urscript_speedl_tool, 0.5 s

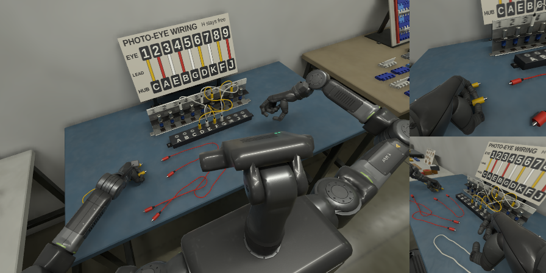R 231 623 647, -29 88 -37, -78 0 62, 9, tips 17 30 107, 18 64 107, 7 44 74, -10 40 66, -21 39 60. L -315 785 502, 40 88 25, 54 0 -84, 0, tips 18 -35 105, 18 -57 107, 6 -43 64, -10 -41 57, -21 -40 52. Base. Camera 785, -4 74 67, 100 6 0

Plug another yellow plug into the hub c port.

speedl(in_tool([0.000, 0.000, 0.000, 0.00, 0.00, 0.00]), a=5) # right
rq_move(231) # right
set_thumb([0.000, 0.000, 0.000]) # right
set_index([0.000, 0.000, 0.000]) # right
set_middle([0.000, 0.000, 0.000]) # right
set_ring([0.000, 0.000, 0.000]) # right
set_little([0.000, 0.000, 0.000]) # right
speedl(in_tool([0.034, -0.001, -0.062, 0.00, 0.00, 0.00]), a=5) # left
rq_move(255) # left
set_thumb([-0.003, 0.017, 0.010]) # left
set_index([-0.005, -0.014, 0.009]) # left
set_middle([0.000, -0.004, -0.002]) # left
set_ring([-0.002, -0.004, -0.003]) # left
set_little([0.000, 0.000, 0.000]) # left
set_base([0.000, 0.000, 0.000])
